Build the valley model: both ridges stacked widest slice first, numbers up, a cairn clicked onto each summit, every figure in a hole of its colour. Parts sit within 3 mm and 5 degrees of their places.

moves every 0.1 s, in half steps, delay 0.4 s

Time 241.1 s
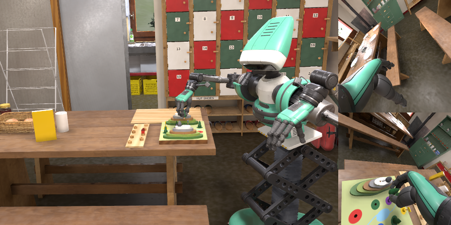C517 R518648707496600498429496430013t515533624i524562625m506561625r490543556l478542551e601615777 L586604501500600500596500527096t515512623i521394624m504394625r487393622l472396602e664613532

hold
hold
hold
hold
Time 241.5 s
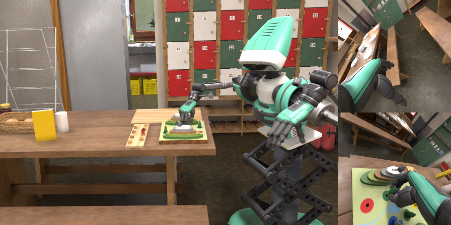C517 R521660709497600498430497429013t515533624i524562625m506561625r490543556l478542551e606617776 L586604501500600500596500527096t515512623i521394624m504394625r487393622l472396602e664613532

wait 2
R500500500
R500504500501500502500
R501508502
R501510502501500502500
R498510501501500502500
R498510501501500502500
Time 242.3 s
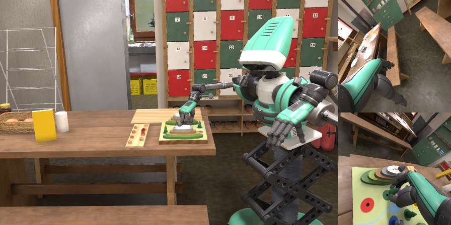C517 R520661709497600498430497428013t515533624i524562625m506561625r490543556l478542551e606617776 L586604501500600500596500527096t515512623i521394624m504394625r487393622l472396602e664613532

R500512500501500502500
R500512500
R500510500e498492501
R500510500e497486503
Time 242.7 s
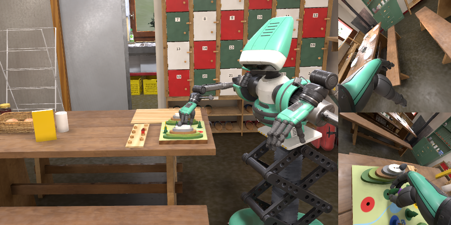C517 R520663709496600499430497428013t515533624i524562625m506561625r490543556l478542551e606617776 L586604501500600500596500527096t515512623i521394624m504394625r487393622l472396602e664613532

R500510500e496490501
R500510500e498494501
R501510502
R500510500
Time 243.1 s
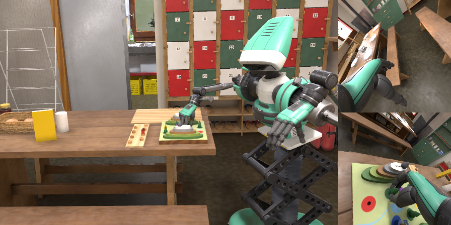C517 R520665709495600500430497428013t515533624i524562625m506561625r490543556l478542551e606616776 L586604501500600500596500527096t515512623i521394624m504394625r487393622l472396602e664613532

hold
R500500500
hold
hold
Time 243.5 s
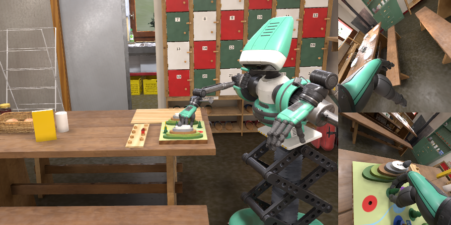C517 R520668709495600500430496428013t515533624i524562625m506561625r490543556l478542551e606614777 L586604501500600500596500527096t515512623i521394624m504394625r487393622l472396602e664613532

hold
hold
hold
Rt501509498i499496499m500495498
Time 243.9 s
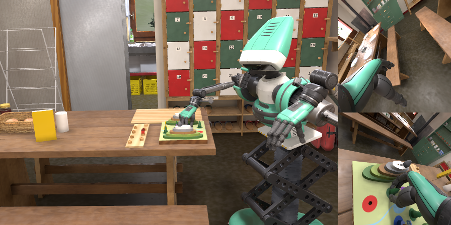C517 R520668709495600500430497428013t515533624i524562625m506561625r490543556l478542551e606614777 L586604501500600500596500527096t515512623i521394624m504394625r487393622l472396602e664613532

Rt500503499i500499499m500498499
Rt500499500i500501500m500501500
Rt500499500i500501500m500501500
Rt500498500i500502500m500502500
Rt500498500i500502500m500502500
Rt500496500i500504500m500504500
Rt500495500i500503500
Rt500495500i500501500m500502500
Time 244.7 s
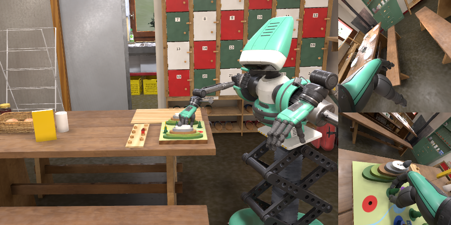C517 R520668709495600500430497428016t515532624i524563625m506562626r490543556l478542551e606614777 L586604501500600500596500527096t515512623i521394624m504394625r487393622l472396602e664613532

Rt500496500i500498500
R501498502t500497500
R501480502
R498458501t500499500r500499502l500499501
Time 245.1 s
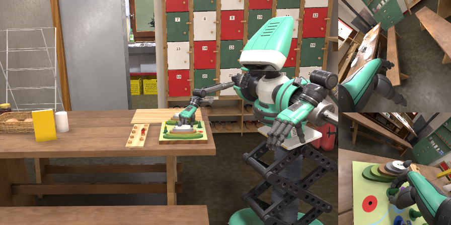C517 R520668709495600500430497428023t515529624i524567625m506566626r490543556l478542551e606614777 L586604501500600500596500527096t515512623i521394624m504394625r487393622l472396602e664613532

R477432501500508500500t500501500i500501500r500498504l500498503
R452418501500518500500r500499503l501498506
R416428503499532498500r500499506l500499504
R387450506499542498500i500501501l500500502
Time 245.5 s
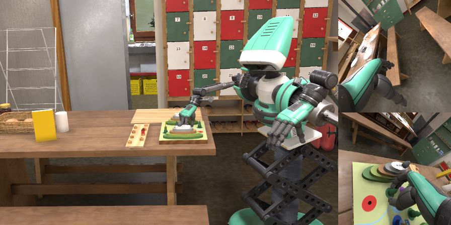C517 R520663709495600500430497428025t515526624i524565625m506567626r490543556l478542551e606614777 L586604501500600500596500527096t515512623i521394624m504394625r487393622l472396602e664613532

R372472506499548498500r500500504l500500502
R367488507498550501500r500500502
R366498508500552503500r500500502
R367504507501552502500l501500501e397446448
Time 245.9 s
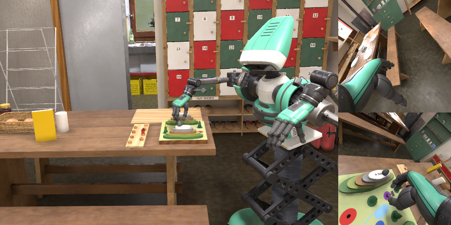C517 R504649710496600500416497445025t515527624i524566625m506567626r490541562l478540556e591607777 L586604501500600500596500527096t515512623i521394624m504394625r487393622l472396602e664613532

R372516506500548503500l501500501e398448437
R380524507500544503500r500499501
R417534507501532502500l500499501
R456534503500518503500
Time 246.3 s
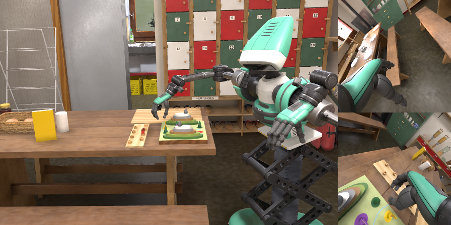C517 R479648712497600501403497475025t515527624i524567626m506567626r490541565l478540558e574598771 L586604501500600500596500527096t515512623i521394624m504394625r487393622l472396602e664613532

R485524504
hold
R501502502
hold
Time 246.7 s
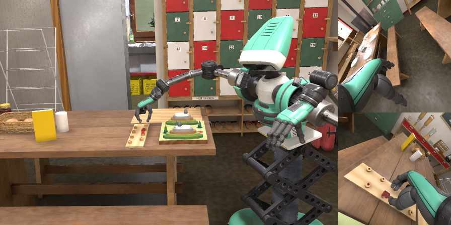C517 R457653713497600502400497502025t515527624i524567626m506567626r490540566l478539559e555590758 L586604501500600500596500527096t515512623i521394624m504394625r487393622l472396602e664613532

hold
hold
hold
hold
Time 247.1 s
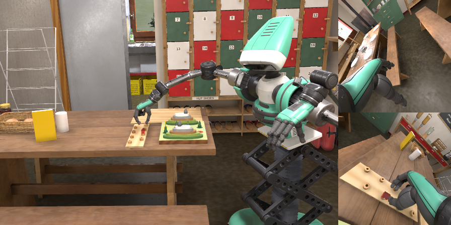C517 R456655713496600502400496504025t515527624i524567626m506567626r490540566l478539559e554591757 L586604501500600500596500527096t515512623i521394624m504394625r487393622l472396602e664613532

hold
R498510501502502499500
R498522501
R498534501
R500540500
R500536500
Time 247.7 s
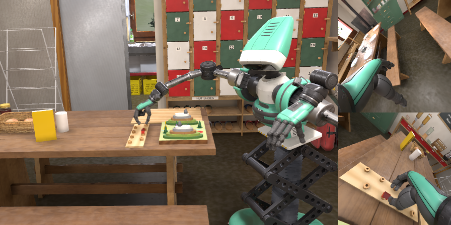C517 R456656713496600502400496504025t515527624i524567626m506567626r490540566l478539559e553591756 L586604501500600500596500527096t515512623i521394624m504394625r487393622l472396602e664613532

R500526500
R500518500
R501514502
hold
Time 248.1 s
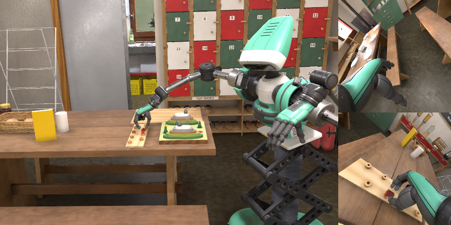C517 R456663713497600502400497505025t515527624i524567626m506567626r490540566l478539559e552593755 L586604501500600500596500527096t515512623i521394624m504394625r487393622l472396602e664613532

hold
hold
Rt500504501i500493500m500494500
hold
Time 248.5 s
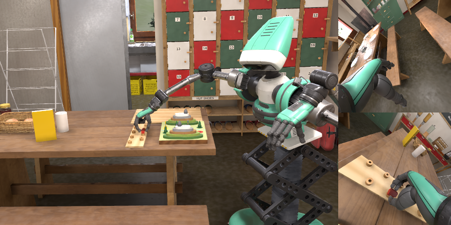C517 R456667713496600502400496505025t515527624i524567626m506567626r490540566l478539559e552594755 L586604501500600500596500527096t515512623i521394624m504394625r487393622l472396602e664613532

Rt500505500i499493499m500494499
R500500500t500506499i499493499m500494499
Rt501505499i499497499m500498499
Rt501509498i499495499m500497499r500501498l501501499
Rt502513496i499494498m500495498r500500497l501501497
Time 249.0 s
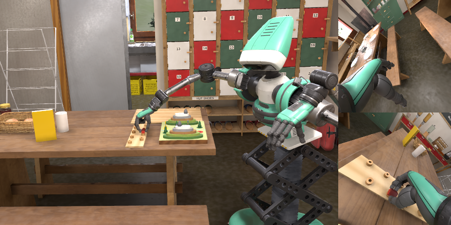C517 R456667713496600502400496505017t515530625i524561626m506561626r490540566l478539559e552594755 L586604501500600500596500527096t515512623i521394624m504394625r487393622l472396602e664613532

hold
Rt501513496i499492497m499493497r500500497l501500497
Rr500500497
R500490500l500500498
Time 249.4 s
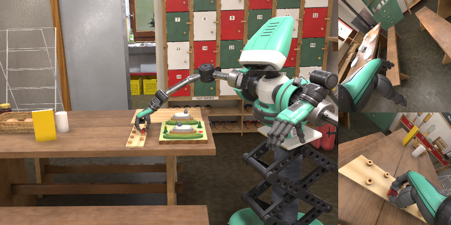C517 R456667713496600502400496505015t515531625i524560626m507561626r490540565l479539559e552594755 L586604501500600500596500527096t515512623i521394624m504394625r487393622l472396602e664613532

R500476500r500500497l500500498
R510456499500496500500e512486511
R526438499500488500500r500501497l500501498e525482523
R551428499499476498500
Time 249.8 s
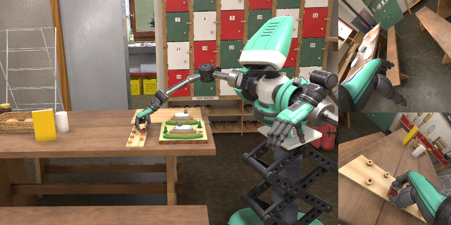C517 R456667713496600502400496505013t515532624i524560626m506560625r490540561l479540555e552594755 L586604501500600500596500527096t515512623i521394624m504394625r487393622l472396602e664613532

R578428500500464497500
R597440500502454499500r500501498l500501498
R605458498499448498500
R608476495499446498500
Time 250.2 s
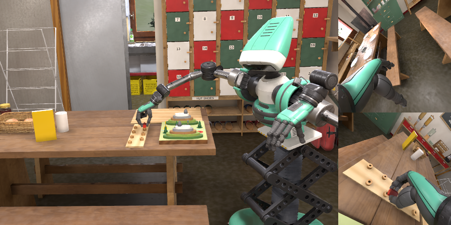C517 R462655713496600502400497496013t514531624i524559626m506560625r490541558l478541553e558592760 L586604501500600500596500527096t515512623i521394624m504394625r487393622l472396602e664613532

R608488495500446497500r500502499
R608496498500446497500
R608498498499446498500
R610502497499448498500e573546512
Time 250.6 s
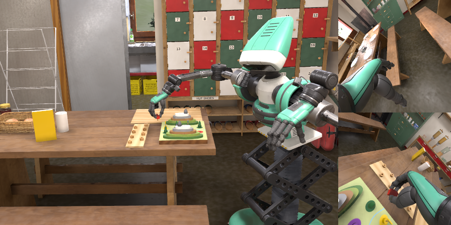C517 R480646713496600500406497465013t514531624i524559626m506560625r490541556l478542551e571596770 L586604501500600500596500527096t515512623i521394624m504394625r487393622l472396602e664613532

R610508497500448497500e568546506
R607516497499446496500e568544503
R608528498497446497500
R601540496499450498500
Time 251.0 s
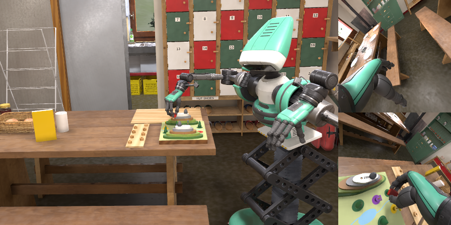C517 R506645712497600499430497429013t514531624i524559626m506560625r490543556l478542551e592608777 L586604501500600500596500527096t515512623i521394624m504394625r487393622l472396602e664613532

R588552496499456498500
R562554500499468498500e542520491
R531546500500484497500e522514495
R510530499e507504499
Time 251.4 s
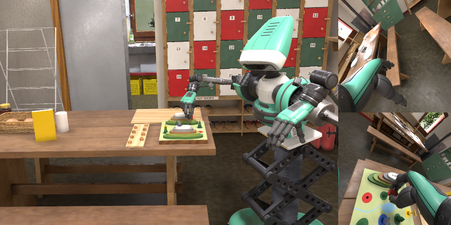C517 R529650710498600497461497408013t514531624i524559626m506560625r490543556l478542551e607617776 L586604501500600500596500527096t515512623i521394624m504394625r487393622l472396602e664613532

hold
R501502502500500500500
hold
hold
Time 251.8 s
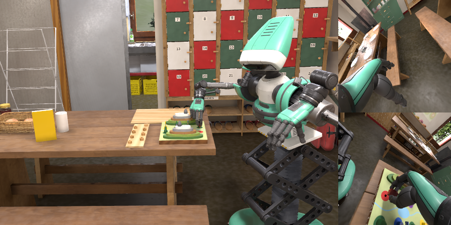C517 R537659710499600497475497403013t514531624i524559626m506560625r490543556l478542551e613620775 L586604501500600500596500527096t515512623i521394624m504394625r487393622l472396602e664613532

hold
hold
hold
R499500498
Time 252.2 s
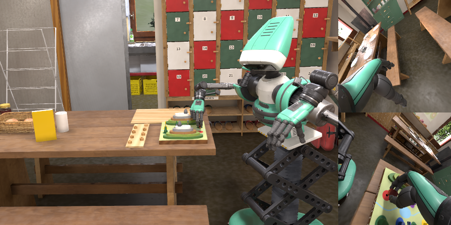C517 R538660710499600497475497403013t514531624i524559626m506560625r490543556l478542551e614620775 L586604501500600500596500527096t515512623i521394624m504394625r487393622l472396602e664613532

R499504498
R499508498502500499500
R499510498500500497500
R499510498500500497500
R499510498
R500510500
R498510501
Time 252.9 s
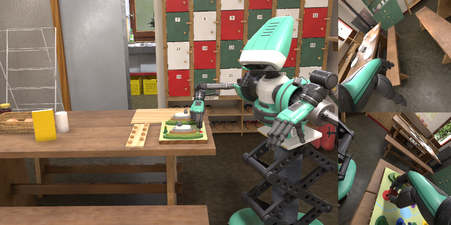C517 R537661710500600497475497403013t514531624i524559626m506560625r490543556l478542551e613619775 L586604501500600500596500527096t515512623i521394624m504394625r487393622l472396602e664613532

R498510501
R500510500
R502510499
R500510500
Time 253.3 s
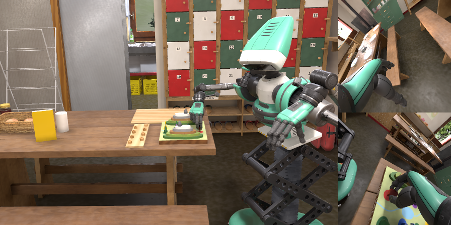C517 R537664710501600497475497403013t514531624i524559626m506560625r490543556l478542551e612619775 L586604501500600500596500527096t515512623i521394624m504394625r487393622l472396602e664613532

R500510500
R500508500
R500506500
hold
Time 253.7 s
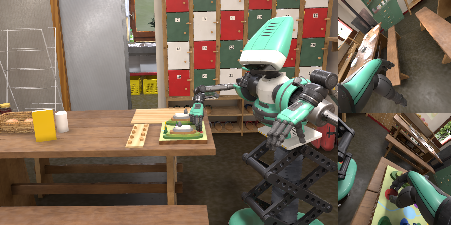C517 R537666710501600497475498403013t514531624i524559626m506560625r490543556l478542551e612618776 L586604501500600500596500527096t515512623i521394624m504394625r487393622l472396602e664613532

hold
Rt501509498i499494499m500495498
Rt500503499i500498499m500498499
Rt500499500i500501500m500501500
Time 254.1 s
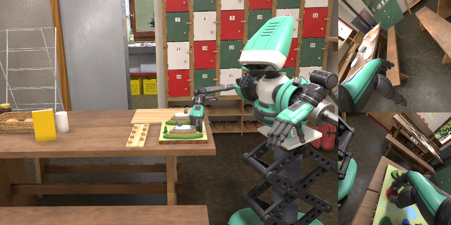C517 R537667710501600497475497403013t514531624i524559626m506560625r490543556l478542551e612618776 L586604501500600500596500527096t515512623i521394624m504394625r487393622l472396602e664613532

Rt500499500
Rt500499500i500502500m500502500
Rt500498500i500503500m500503500
Rt500496500i500506500m500505500r500499501l500499501
Rr500499502
Rt501499500r500498506l500499504
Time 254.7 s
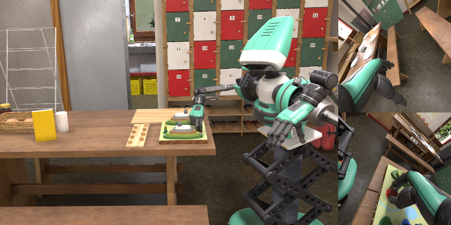C517 R537667710501600497475497403017t514529625i524561626m506561625r490543556l478542551e612618776 L586604501500600500596500527096t515512623i521394624m504394625r487393622l472396602e664613532

Ri499501500r500499504
R500496500l501499506
R500484500r500498503l501500503
R502466499r500498504l500500503e499504498
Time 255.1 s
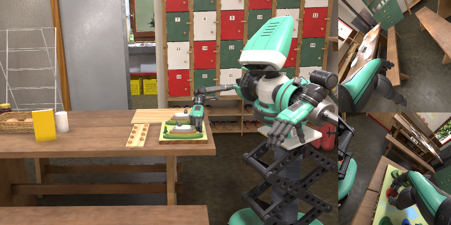C517 R537667710501600497475497403026t514526625i524567626m506566625r490542558l478540552e612618776 L586604501500600500596500527096t515512623i521394624m504394625r487393622l472396602e664613532

R502442499l500500502e496506498
R501422502e489502499
R501412502r500501502l501499501e483498501
R503412500e478494502
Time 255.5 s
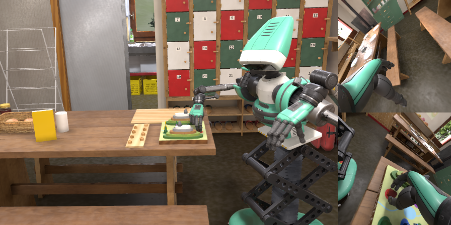C517 R537665710501600497475498403025t515526624i523567626m506567625r491540562l479540557e612618776 L586604501500600500596500527096t515512623i521394624m504394625r487393622l472396602e664613532

R509412508e483496501
R518410516e486500499
R528412524e490500498
R532420528e496504498
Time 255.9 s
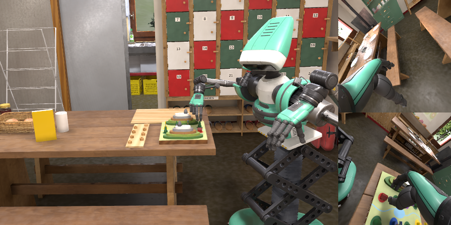C517 R537648710500600497475497403025t515527624i523567626m506567625r490539565l479539559e611619776 L586604501500600500596500527096t515512623i521394624m504394625r487393622l472396602e664613532

R526440525
R517458517500498497500
R508480509
hold
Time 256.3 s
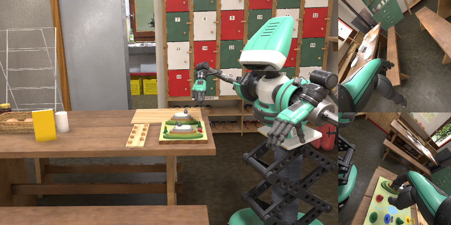C517 R542627714500600497475497403025t515527624i523567626m506567625r491540566l479539559e608619776 L586604501500600500596500527096t515512623i521394624m504394625r487393622l472396602e664613532

hold
hold
hold
hold
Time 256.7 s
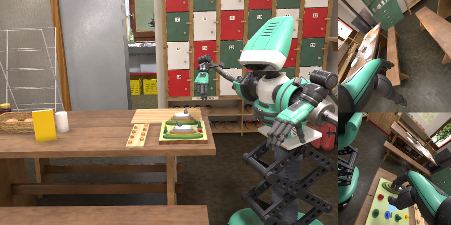C517 R545622717501600497476497403025t515527624i523567626m506567625r491540566l479539559e608619776 L586604501500600500596500527096t515512623i521394624m504394625r487393622l472396602e664613532

hold
hold
hold
hold
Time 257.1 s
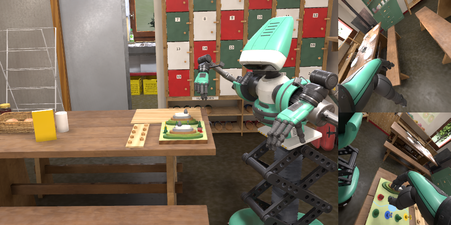C517 R544622717501600497476498403025t515527624i523567626m506567625r491540566l479539559e608619776 L586604501500600500596500527096t515512623i521394624m504394625r487393622l472396602e664613532

hold
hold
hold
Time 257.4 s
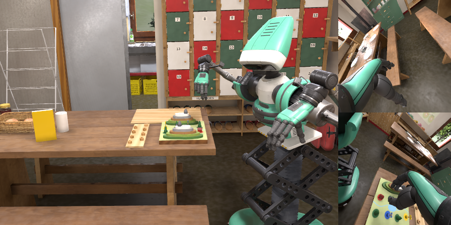C517 R544622717502600497476498403025t515527624i523567626m506567625r491540566l479539559e608619776 L586604501500600500596500527096t515512623i521394624m504394625r487393622l472396602e664613532

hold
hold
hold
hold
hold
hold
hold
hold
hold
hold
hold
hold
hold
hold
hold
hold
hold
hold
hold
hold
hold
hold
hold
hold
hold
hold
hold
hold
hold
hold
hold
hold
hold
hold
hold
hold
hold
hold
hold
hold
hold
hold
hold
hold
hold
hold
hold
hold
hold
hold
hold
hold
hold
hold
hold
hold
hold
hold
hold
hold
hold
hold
R500498500
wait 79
done
